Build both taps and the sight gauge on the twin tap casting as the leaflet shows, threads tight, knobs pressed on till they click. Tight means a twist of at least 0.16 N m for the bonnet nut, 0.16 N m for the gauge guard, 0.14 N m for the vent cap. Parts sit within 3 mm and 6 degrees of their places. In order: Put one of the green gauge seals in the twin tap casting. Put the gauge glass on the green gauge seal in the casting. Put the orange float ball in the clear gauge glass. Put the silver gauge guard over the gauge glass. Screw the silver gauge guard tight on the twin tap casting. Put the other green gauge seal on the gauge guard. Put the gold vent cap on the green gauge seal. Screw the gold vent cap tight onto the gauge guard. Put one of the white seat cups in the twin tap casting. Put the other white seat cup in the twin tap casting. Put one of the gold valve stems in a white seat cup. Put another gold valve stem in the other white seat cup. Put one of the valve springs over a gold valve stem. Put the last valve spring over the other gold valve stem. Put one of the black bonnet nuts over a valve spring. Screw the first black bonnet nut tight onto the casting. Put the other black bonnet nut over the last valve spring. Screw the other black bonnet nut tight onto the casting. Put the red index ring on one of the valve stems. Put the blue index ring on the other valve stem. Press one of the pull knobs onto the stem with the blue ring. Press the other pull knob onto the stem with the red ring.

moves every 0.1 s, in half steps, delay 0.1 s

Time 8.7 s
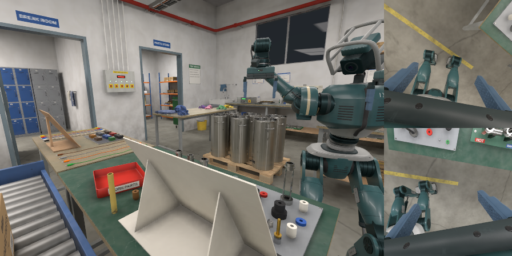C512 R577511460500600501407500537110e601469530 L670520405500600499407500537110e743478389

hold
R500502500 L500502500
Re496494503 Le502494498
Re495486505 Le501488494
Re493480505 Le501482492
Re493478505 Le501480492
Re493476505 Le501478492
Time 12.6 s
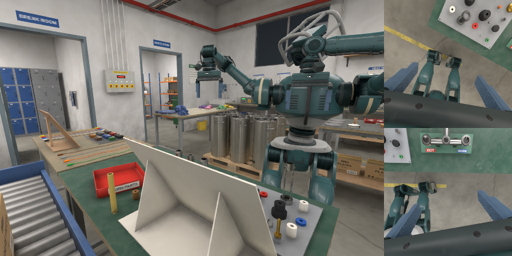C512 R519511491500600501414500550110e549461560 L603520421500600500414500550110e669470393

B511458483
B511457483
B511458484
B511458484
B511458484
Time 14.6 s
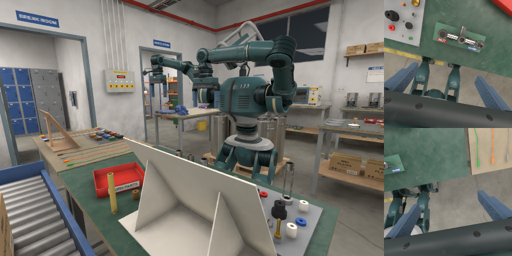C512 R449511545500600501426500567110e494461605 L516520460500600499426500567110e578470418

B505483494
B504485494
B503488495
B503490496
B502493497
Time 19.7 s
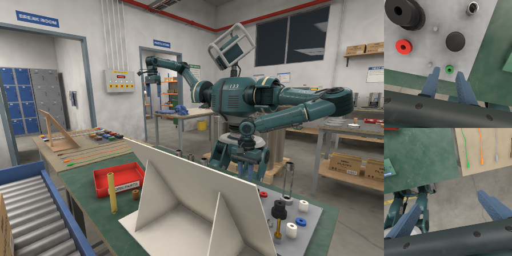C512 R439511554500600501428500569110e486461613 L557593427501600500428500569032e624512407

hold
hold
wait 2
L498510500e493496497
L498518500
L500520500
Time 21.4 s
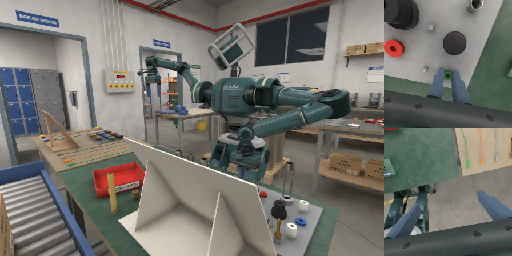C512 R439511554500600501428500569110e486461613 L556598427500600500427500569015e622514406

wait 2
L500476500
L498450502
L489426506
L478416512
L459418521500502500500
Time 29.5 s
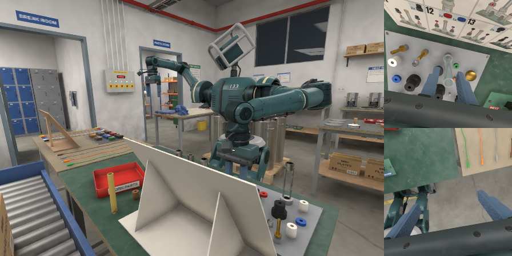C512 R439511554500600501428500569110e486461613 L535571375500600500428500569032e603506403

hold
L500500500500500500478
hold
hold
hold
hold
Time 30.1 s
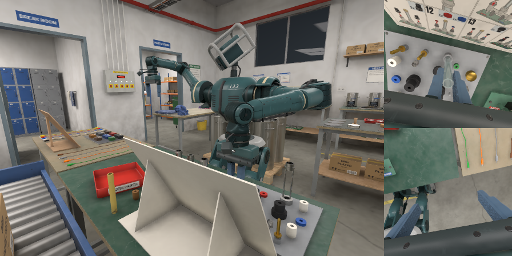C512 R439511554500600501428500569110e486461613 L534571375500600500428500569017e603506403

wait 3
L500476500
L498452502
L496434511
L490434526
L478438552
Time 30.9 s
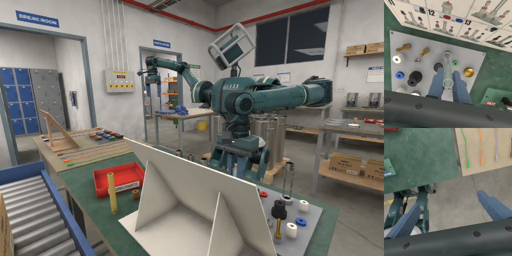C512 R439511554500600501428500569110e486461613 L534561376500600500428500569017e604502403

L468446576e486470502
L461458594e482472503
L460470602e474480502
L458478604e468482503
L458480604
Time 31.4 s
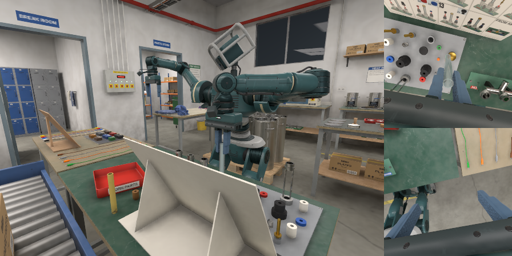C512 R439511554500600501428500569110e486461613 L526550395500600500428500569017e601497404

L457480606
L456480604
L457480606
L458482604
L456482604
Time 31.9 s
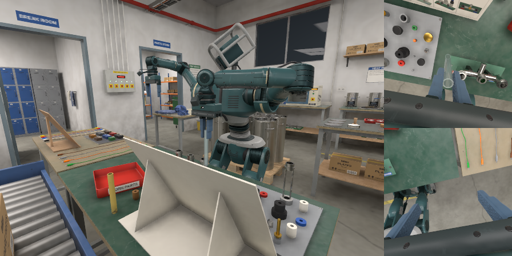C512 R439511554500600501428500569110e486461613 L515545423500600500428500569017e588492406

L457482606e426474528
L458486602
L461494596
L466508578
L475522559
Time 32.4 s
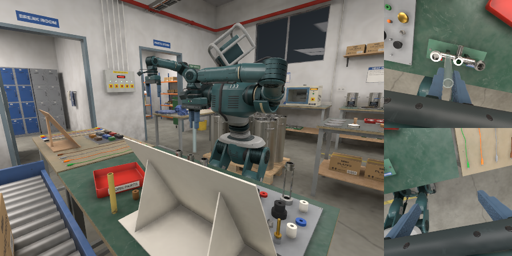C512 R439511554500600501428500569110e486461613 L504541449500600500428500569017e569487413

L486530537
L493528517
L499516506
L500506502
hold
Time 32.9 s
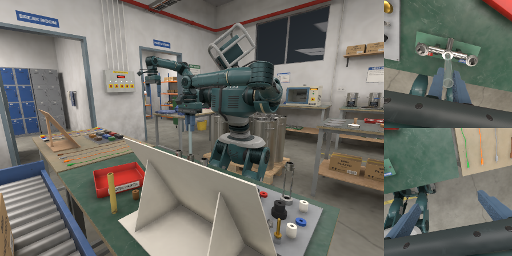C512 R439511554500600501428500569110e486461613 L500547458499600500428500569017e562489416

hold
L500498498500500498500
hold
L500500500
hold
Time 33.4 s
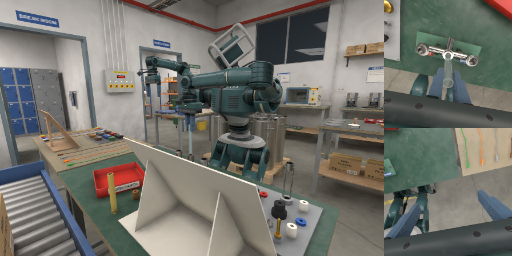C512 R439511554500600501428500569110e486461613 L500547458500600500428500569017e562489416

hold
L500506502
L500512502498502500500
L500512500498516500500
L500508500500530500500
L500506500500538500500
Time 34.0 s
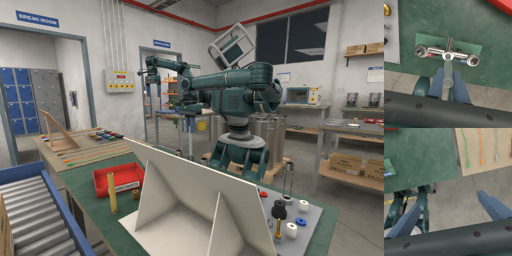C512 R439511554500600501428500569110e486461613 L500549458500600499433501574017e561490416

L500504500500538500500
L500504500500538500500e500498500
L500504500500536502500
L500502500500522502500
L500500500500508500500
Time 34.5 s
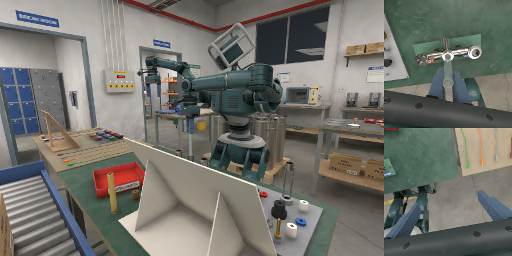C512 R439511554500600501428500569110e486461613 L500550459499600499461500592017e561491416

hold
hold
L500506500
L500514498
L500516500
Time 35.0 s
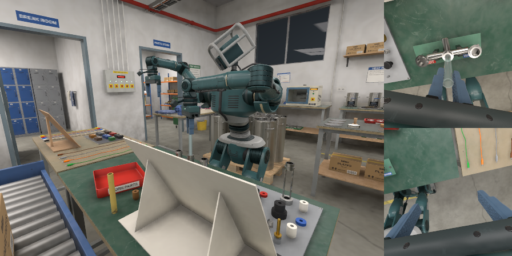C512 R439511554500600501428500569110e486461613 L500552458500600499462501593017e561492416

L500510500
hold
L500502500
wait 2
L500502500500500500510
L500502500500500500509
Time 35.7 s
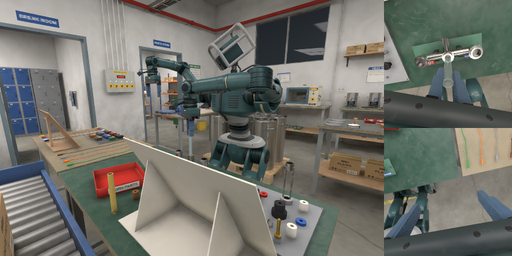C512 R439511554500600501428500569110e486461613 L500553458500600499462501593017e561493415

hold
hold
hold
hold
L500476500
L500452500
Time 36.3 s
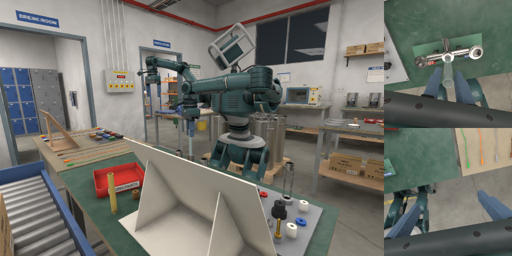C512 R439511554500600501428500569110e486461613 L500552458500600499462501593026e561492416

L501430496500498500500
L507426491500494500500
L513440480500490500500
L521468466500488500500
L530502448500488500500
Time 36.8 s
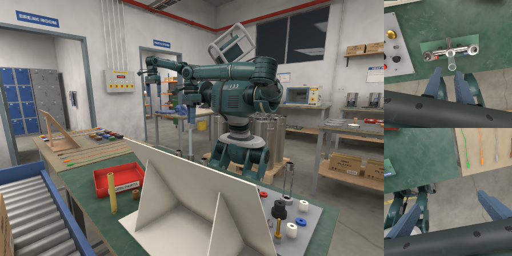C512 R439511554500600501428500569110e486461613 L502537454499600499456500590026e566486415

L538530435500488500500
L545554428500488498500
L547566425500488498500e568532469
L547572425500488500500
L545572426500490500500
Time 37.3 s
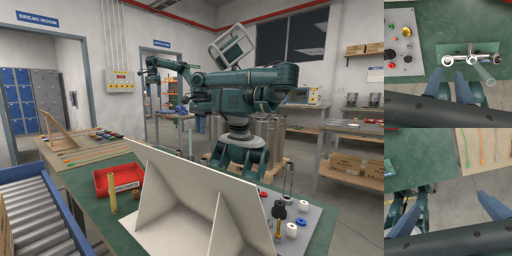C512 R439511554500600500428500569110e486461613 L512548438500600499448501585026e579491408

L545572426500490500500
L545572426500488500500
L545572428500488500500
L545572426500488500500
L545572426500488500500e552524498
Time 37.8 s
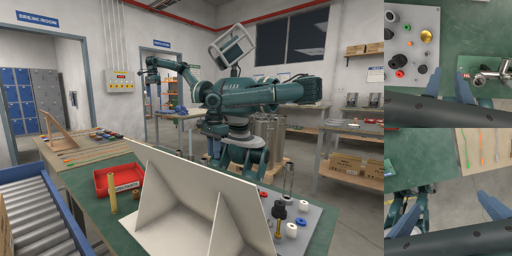C512 R439511554500600501428500569110e486461613 L524567419500600500440500580026e596502403

L545572426500488500500
L543568430498488500500
L540562435498488500500
L533554444500488500500
L527546453500490500500
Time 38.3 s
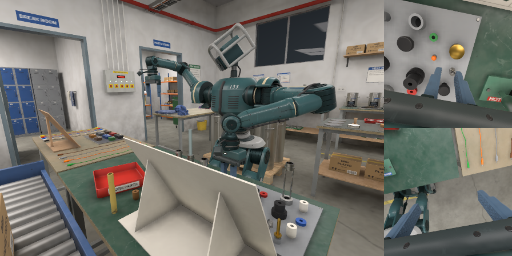C512 R439511554500600501428500569110e486462613 L536586400500600500431500572026e608510403

L519534468500492500500
L513524480
L507514491
hold
hold
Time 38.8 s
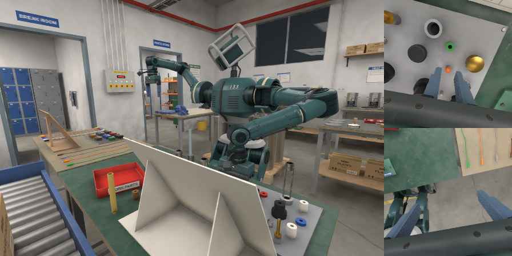C512 R439511554500600501428500569110e486462613 L539592395500600500428500570026e610512404

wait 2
L500512500
L498524500
L498526500
L500518500
hold
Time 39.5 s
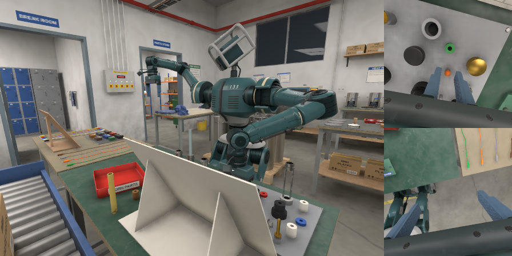C512 R439511554500600501428500569110e486462613 L539595395500600500428500570026e609514404

hold
hold
L500500500500498500483
hold
hold
hold
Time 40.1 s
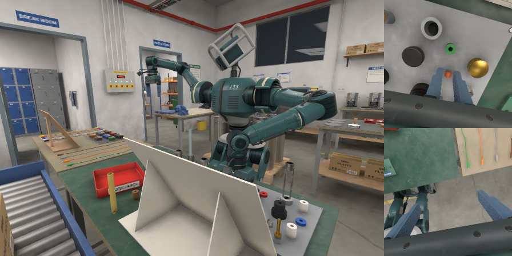C512 R439511554500600501428500569110e486462613 L539596395500600500428500569016e609514404

hold
hold
L500500500500500500497
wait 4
L495478507
L489454518
L476434538
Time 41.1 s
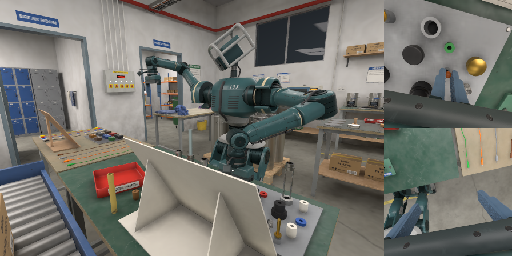C512 R439511554500600501428500569110e486462613 L539593396500600500427500569011e609514404

L465430558
L455428572e463468498
L454428576e459464499
Re500498500 L452428579
L454432578e444470503
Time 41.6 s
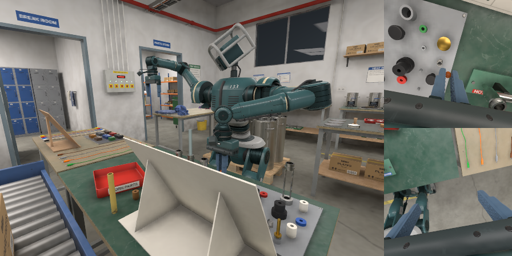C512 R439511554501600501428500569110e486462613 L527573414500600500427500569011e600504403

L452428579500502500500
L452432581
L450428579
L450430581
L452430581
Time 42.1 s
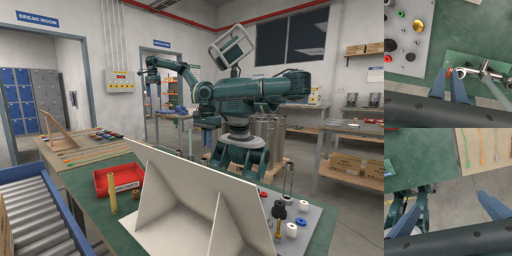C512 R439511554500600501428500569110e486462613 L516556433500600499428500569011e588498405

L454432578
L454436576
L455446572
L460466563
L468486550e454482528
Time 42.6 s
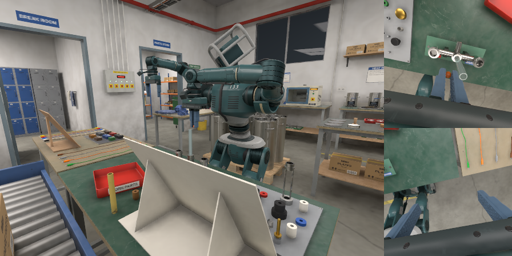C512 R439511554500600501428500569110e486462613 L503540454500600499428500569011e566488414

L479506534
L490518516
L497518505
hold
hold
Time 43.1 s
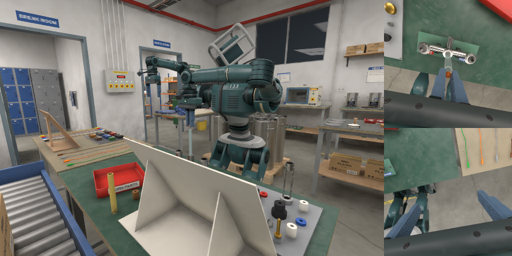C512 R439511554500600501428500569110e486461613 L500542458500600500428500569011e562488416

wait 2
L500508500
L500514500
L500516500
L500512500
L500506500
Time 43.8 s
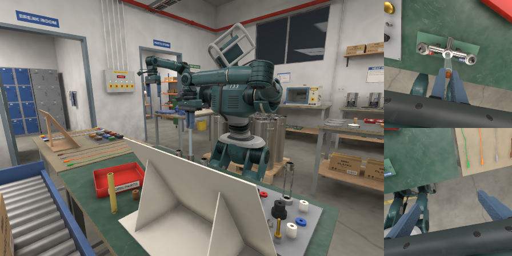C512 R439511554500600501428500569110e486461613 L500544458500600500428500569011e562489416

hold
hold
L500500500500500500516
hold
hold
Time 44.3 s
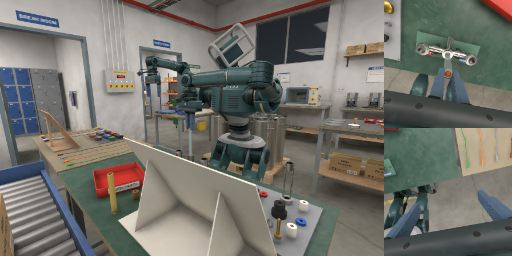C512 R439511554500600501428500569110e486461613 L500545458500600500428500569018e562489416

hold
hold
hold
L504480497500496500500
L511464492500494500513
L529460479500492500500
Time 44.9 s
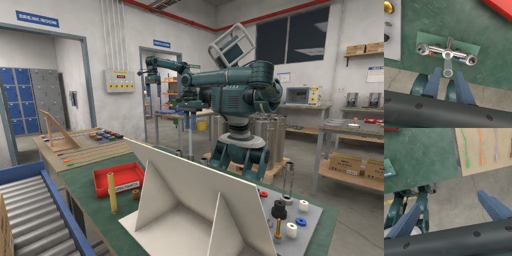C512 R439511554500600501428500569110e486461613 L500544458500600500427500569027e562489416

L547474464500492500500
L565490449500492500500
L579504438500492500500e593506462
L587516435500492498500e602512465
L587522437500492498500e601518473
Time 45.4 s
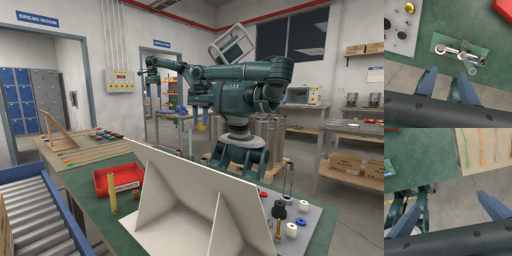C512 R439511554501600501428500569110e486461613 L513539448499600500423500563040e578487409

L585526437500490498500e606524479
L585524435500490500500
L587524435500492500500
L587524435500492498500
L585526435500492498500
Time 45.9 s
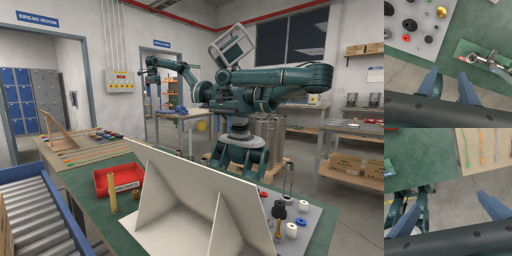C512 R439511554500600500428500569110e486461613 L536545431499600500418499557040e607494405

L585526435500490498500
L587524435500490500500
L587524437500492500500
L587524435500492498500
L585524435498490498500
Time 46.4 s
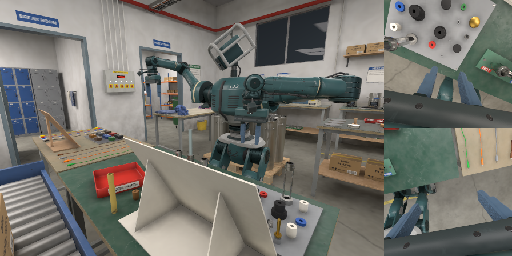C512 R439511554500600500428500569110e486461613 L559551415499600500414499550040e634502411

L581522438498490500500
L576520443500492500500
L563518451500492498500
L550516461500492498500
L538514471498494500500
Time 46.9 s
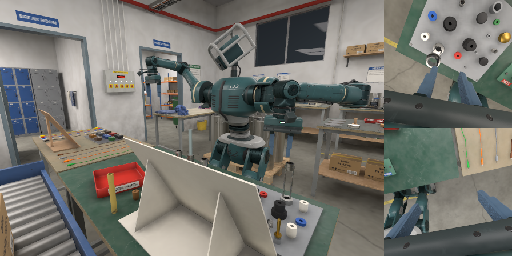C512 R439511554500600501428500569110e486461613 L579557400500600500410500543040e651508422

L525512480498496500500
L513508490
L504502497
hold
hold
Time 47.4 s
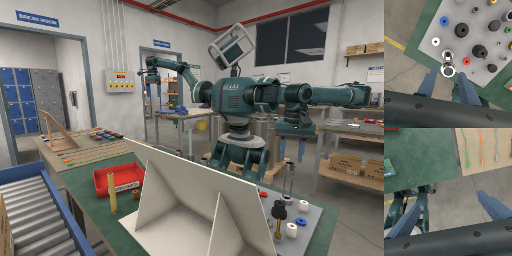C512 R439511554500600501428500569110e486461613 L585559395500600499409500540040e654509425

hold
L498512500
L498524500
L500526500
L500518500
L500508500
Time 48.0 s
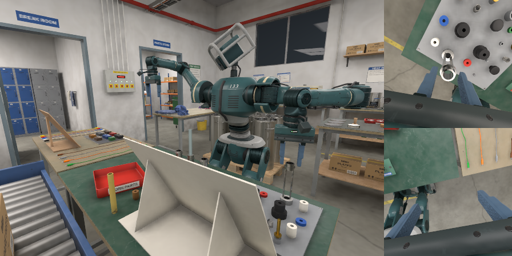C512 R439511554500600501428500569110e486461613 L585564395500600499409500541040e654509425

hold
hold
L500500500500500500474
hold
hold
hold
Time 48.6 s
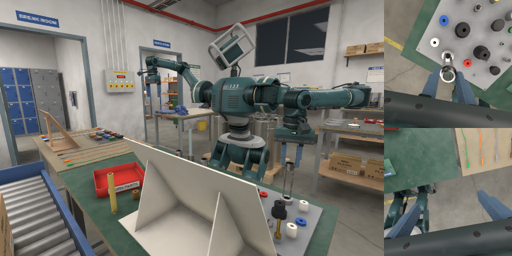C512 R439511554500600501428500569110e486461613 L585564395500600499409500541026e654509425

hold
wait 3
L493480505502488500500
L482458515502476500500
L460442529500468500500
L442436544500466500500
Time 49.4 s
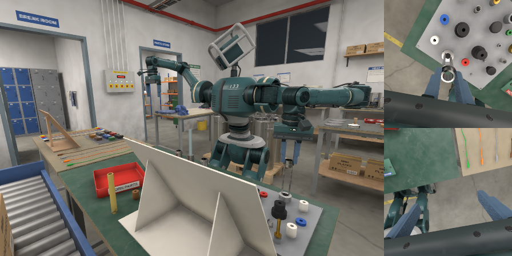C512 R439511554500600501428500569110e486461613 L582559397500600500405500530025e652508422

Re500500500 L428438554500464500500e447474458
L421440560500464500500e436466456
L420442558500464500500e426460457
L419444560502464500500
L418444556504464499500
